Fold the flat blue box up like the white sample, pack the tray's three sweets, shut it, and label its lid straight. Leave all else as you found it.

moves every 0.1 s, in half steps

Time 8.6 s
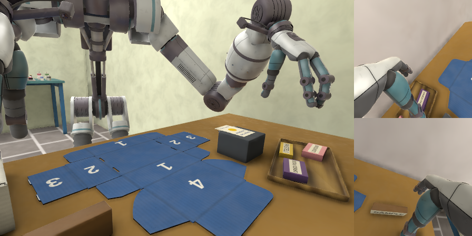C514 R447523306500600501538501408119t521486652i530630654m506630655e343525364 L573512378500600501462500592119t521514652i530370654m506370654e553529490

hold
B497499502
B489496508
B479491516
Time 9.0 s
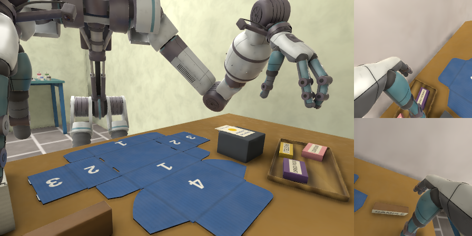C514 R448524308500600501539501408119t521486652i530630654m506630655e343525365 L573513382500600501461499592119t521513652i530370654m506370654e552529492

B467486525
B457482532
B449479539
B444476543
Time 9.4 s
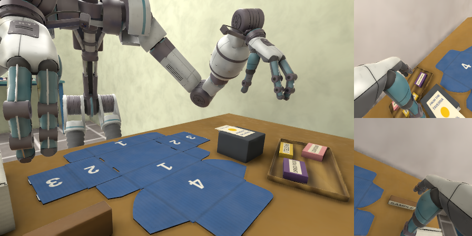C514 R450523326500600501548501412119t521486652i530630654m506630655e341525371 L567512412500600501452499588119t521514652i530370654m506370654e538529516

B439473547
B437472548
B436472549
B438473548
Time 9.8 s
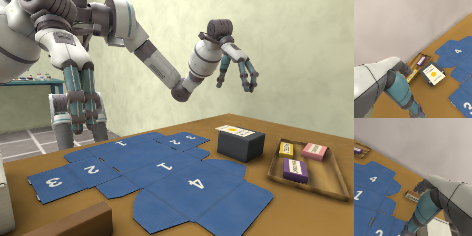C514 R450523352500600501560501420119t521486652i530630654m506630655e337525381 L555512453500600500440500580119t521514652i530370654m506370654e512529552

B441474546
B447477541
B454480535
B463485528
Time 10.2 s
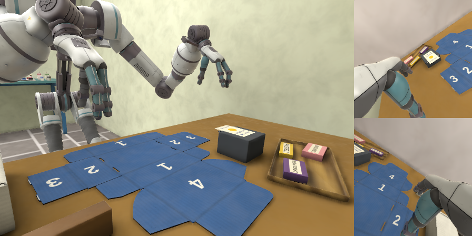C514 R448523373500600500568501427119t521486652i530630654m506630655e332525390 L540512485500600500432500573119t521514652i530370654m506370654e485529580

B473489521
B484493513
hold
hold
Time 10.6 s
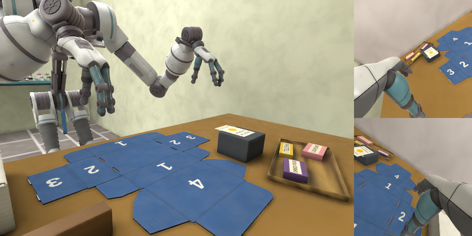C514 R447523379500600500571500429119t521486652i530630654m506630655e329525392 L535512494500600500429500571119t521514652i530370654m506370654e474529589

hold
hold
hold
hold
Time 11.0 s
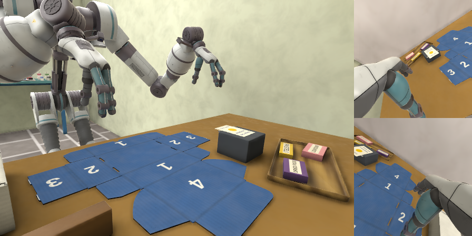C514 R447523379500600501571501429119t521486652i530630654m506630655e330525392 L536512493500600501429500571119t521514652i530370654m506370654e475529589

hold
hold
hold
hold
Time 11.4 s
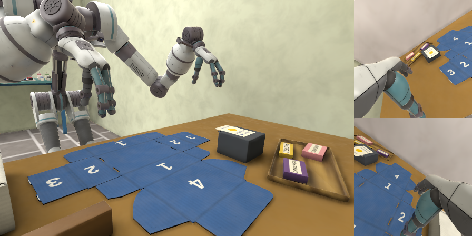C514 R447523379499600501571501429119t521486652i530630654m506630655e330525392 L536512493500600501429499571119t521514652i530370654m506370654e475529589

hold
Li499500500m500503500
Li497500500m500524497
Li494500500m501558479
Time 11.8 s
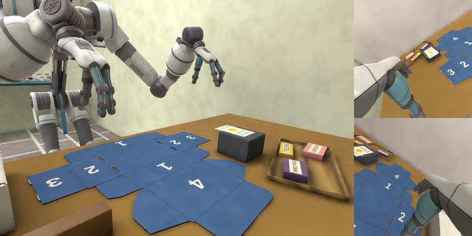C514 R447523379500600501571501429119t521486652i530630654m506630655e330525392 L536512493500600501429500571114t521514652i528371653m506387653e475529589

Li493500499m502567450
Lm502545446
Lm502516463
hold
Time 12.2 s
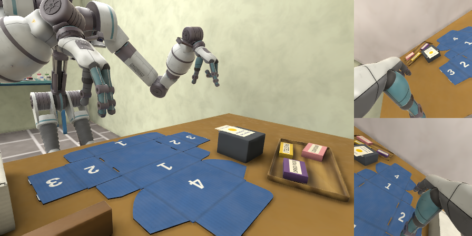C514 R447523379500600501571501429119t521486652i530630654m506630655e330525392 L536512494500600501429500571083t521514652i522374654m508445595e475529589

hold
hold
Ri499500500m500497500 Lm500500499
Ri497500500m500476497
Ri494500500m501442479
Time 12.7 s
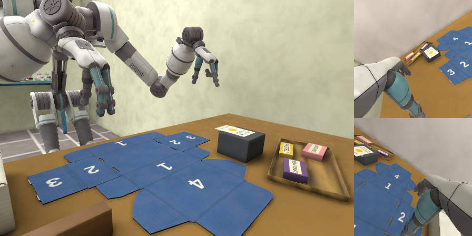C514 R447523379500600501571501429119t521486652i529630654m506622654e330525392 L536512493500600501429500571083t521514652i522374654m509445593e475529589

Ri493500499m502433450
Rm502455446
Rm502484463
Rm501497486
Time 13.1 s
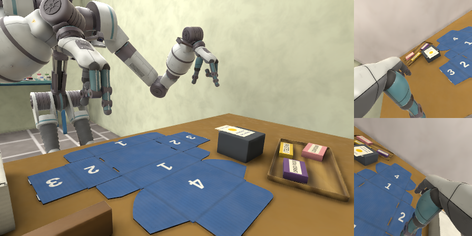C514 R447523379500600501571501429084t521486652i522626654m508555595e330525392 L536512493500600501429500571083t521514652i522374654m509445593e475529589

Rm500499496
Ri499499500 Li499501500
R502502496500494500500t500504501i499495500m500500499 L497504488500506500500t500496501i500505500
R505504492501484497500t500507501i500493500 L493508469497516499500t500493501i500507500
